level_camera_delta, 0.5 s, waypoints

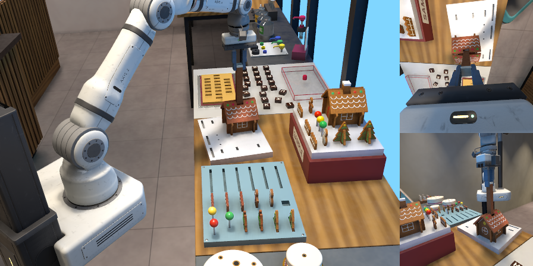R 103 618 1399, 0 100 0, -99 0 -16, 22. Base. Camera 874, -3 54 84, 100 6 0

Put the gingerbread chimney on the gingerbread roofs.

R500560499500500500494
